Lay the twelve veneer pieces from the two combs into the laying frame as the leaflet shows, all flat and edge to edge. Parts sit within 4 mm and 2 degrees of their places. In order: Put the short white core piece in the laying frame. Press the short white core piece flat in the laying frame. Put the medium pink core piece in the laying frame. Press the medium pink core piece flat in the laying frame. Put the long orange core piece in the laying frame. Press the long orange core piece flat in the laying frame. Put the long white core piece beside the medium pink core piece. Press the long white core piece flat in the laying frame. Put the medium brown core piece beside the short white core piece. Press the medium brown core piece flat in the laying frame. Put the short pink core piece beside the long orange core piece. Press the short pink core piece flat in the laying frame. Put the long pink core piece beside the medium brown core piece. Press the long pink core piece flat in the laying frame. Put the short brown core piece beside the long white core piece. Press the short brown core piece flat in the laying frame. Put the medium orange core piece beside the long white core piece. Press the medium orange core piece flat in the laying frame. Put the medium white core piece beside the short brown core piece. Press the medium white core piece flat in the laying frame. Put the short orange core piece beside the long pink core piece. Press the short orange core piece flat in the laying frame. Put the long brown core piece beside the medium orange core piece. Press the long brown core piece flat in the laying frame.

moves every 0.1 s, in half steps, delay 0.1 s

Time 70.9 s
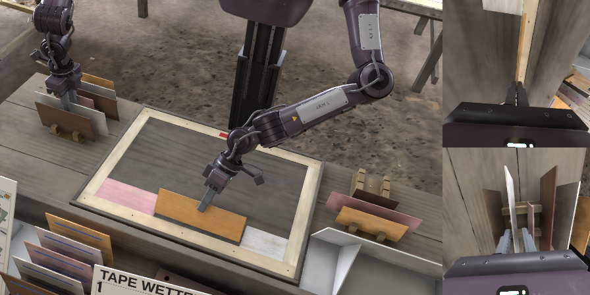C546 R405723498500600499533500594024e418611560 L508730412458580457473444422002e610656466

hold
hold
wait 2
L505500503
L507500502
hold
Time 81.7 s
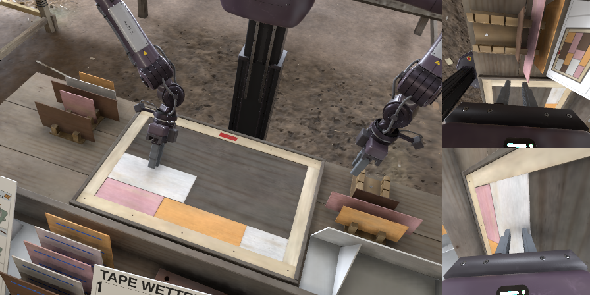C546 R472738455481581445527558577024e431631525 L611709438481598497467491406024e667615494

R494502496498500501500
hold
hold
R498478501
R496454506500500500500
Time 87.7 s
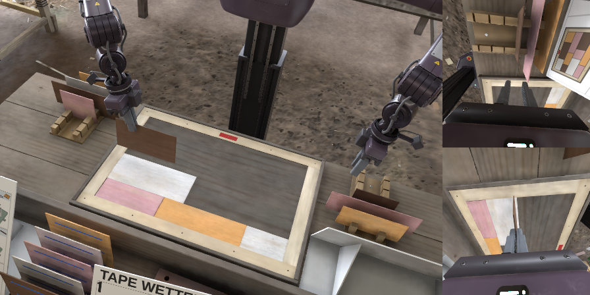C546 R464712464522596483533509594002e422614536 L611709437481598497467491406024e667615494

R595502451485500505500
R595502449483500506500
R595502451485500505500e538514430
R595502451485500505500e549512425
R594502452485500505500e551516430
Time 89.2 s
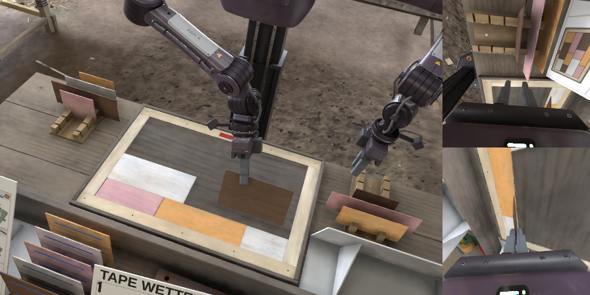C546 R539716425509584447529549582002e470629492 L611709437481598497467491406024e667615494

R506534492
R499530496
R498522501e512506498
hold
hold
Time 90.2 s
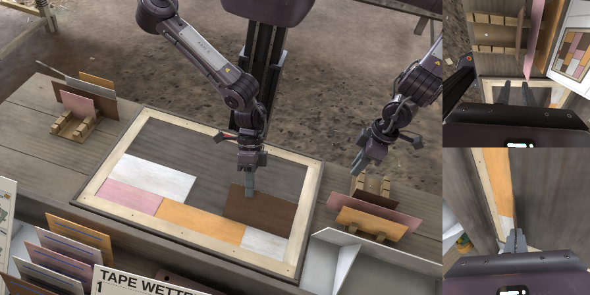C546 R540724423508584446529550582002e473632492 L611709437481598497467491406024e667615494

hold
hold
hold
hold
R499500504
R502506512496500501500
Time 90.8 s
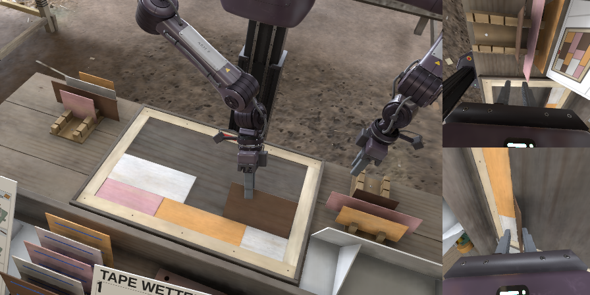C546 R541724423508584446529550582024e473632492 L611709437481598497467491406024e667615494

R505512521494500502500
R508514529491500503500
R509518533489500504500
R508524531490500501500
R507526527492500503500
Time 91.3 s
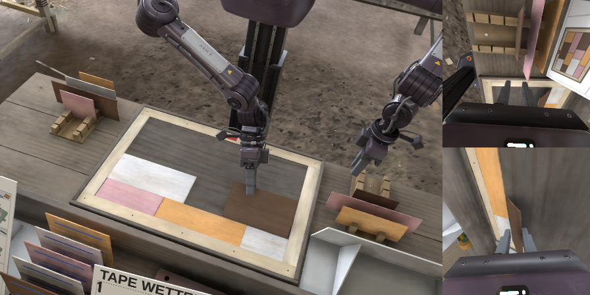C546 R543729429506579439527557577024e473635493 L611709437481598497467491406024e667615494

R508528525496500501500
R507528521
R503526516
R503520516
R506510523e510504499
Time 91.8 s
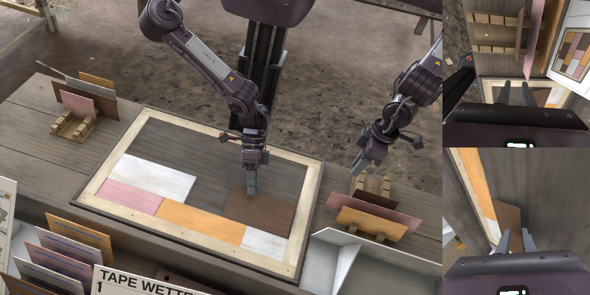C546 R545737434506578438527559576024e476639494 L611709437481598497467491406024e667615494

R507502527
R497496497
R484498465
R486504465
R495508485
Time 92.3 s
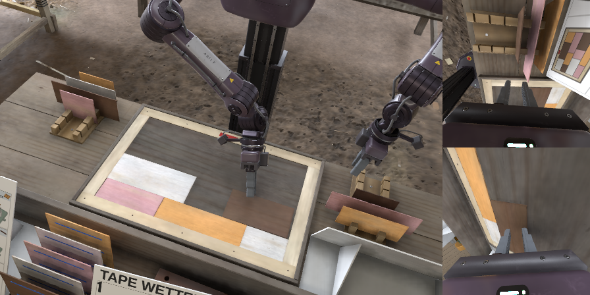C546 R543738431506578438527559576024e477639494 L611709437481598497467491406024e667615494

R506506498
R512502498
R518502496
R517504494
R511502488
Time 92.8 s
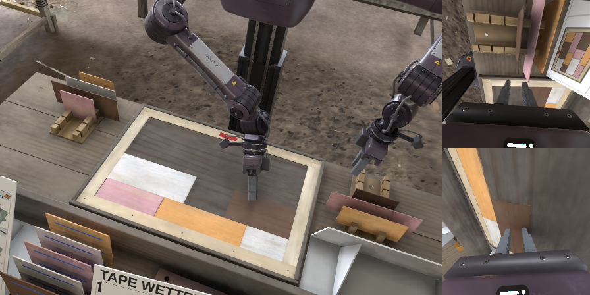C546 R546738430505578438527559576024e480640494 L611709438481598497467491406024e667615494

R504502482
R499504484
hold
hold
hold
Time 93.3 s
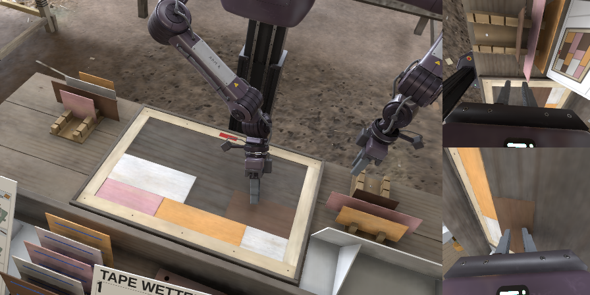C546 R546738428506579439527558577024e481641494 L611709438481598497467491406024e667615494

R497478499e498486494
R496454506
R475448527502500499500
R446452546506500498500
R424464555509500495500e415466518
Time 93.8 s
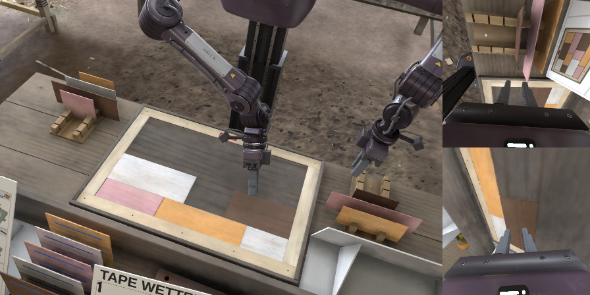C546 R541728432506580440527556578024e470634494 L611709437481598497467491406024e667615494

R412478557511500494500e412466527
R405486557511500496500e413470537
R408486558513500496500e415464543
R410486558513500496500e420466550
R408486558511500496500e420464558
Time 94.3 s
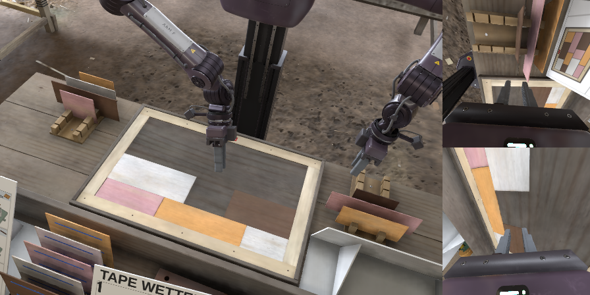C546 R518724446510585448529547583024e450626502 L611709437481598497467491406024e667615494

R406484559511500496500
R406484559513500496500
R408486558513500496500
R408486558511500496500e449468580
R410484558511500496500e453472587
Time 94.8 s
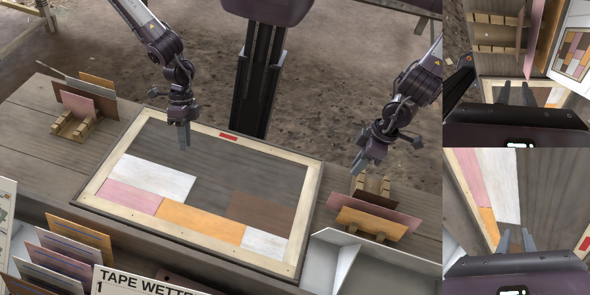C546 R490719463513590459531535588024e426615526 L611709437481598497467491406024e667615494

R409484556513500496500e461490597
R407486556513500496500e466492600
R408486558511500496500
R407486556511500496500
R407490556513500496500
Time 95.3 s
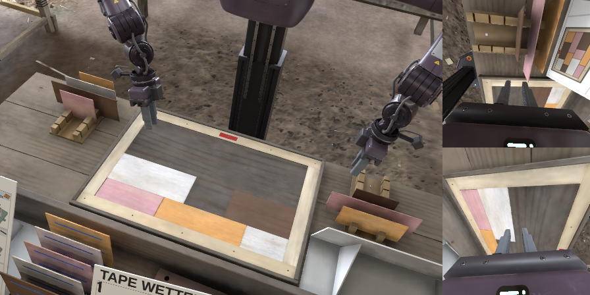C546 R465715478517594470532524592024e418612554 L611709438481598497467491406024e667615494

R408492554513500496500
R406492553511500496500
R406494553511500496500
R406496553511500496500
R405496551512500498500
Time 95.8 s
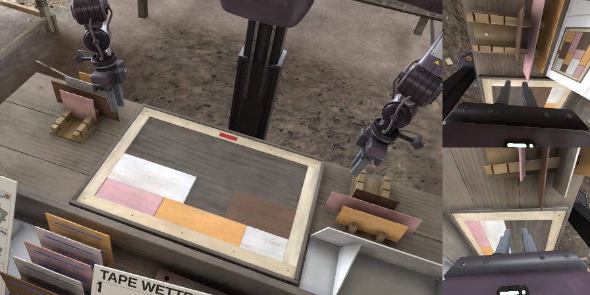C546 R438714492521596480533512594024e418612572 L611709437481598497467491406024e667615494

R405498551512500498500
R405500551511500496500
R409504549511500496500
R425520540508500497500
R446538529506500500500
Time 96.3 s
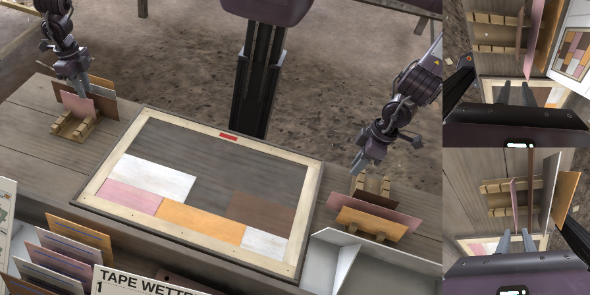C546 R413715505525596490533502594024e419612574 L611708438481598497467491406024e667615494

R468542517
R484536508
R495520504
hold
R501498502
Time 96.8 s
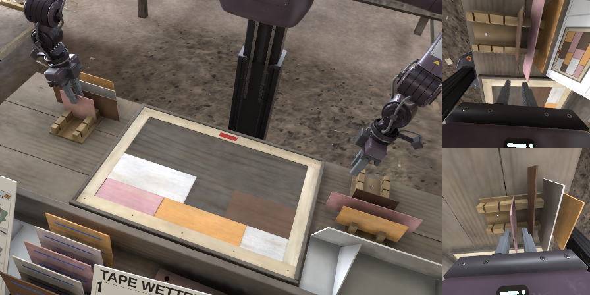C546 R408723507525597492533500594024e418613569 L611709437481598497467491406024e667615494

hold
R501498502500500500476
hold
hold
hold
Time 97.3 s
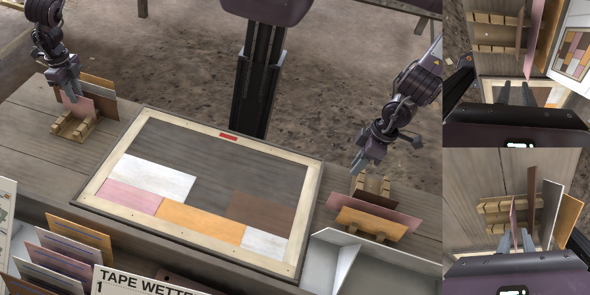C546 R408723507524597492533500594007e418613569 L611709437481598497467491406024e667615494

hold
hold
R503496501 L504500499
R503476501 L515506487501500496500
R510456499 L528512472501500489500
R539452489 L542520454503500482500
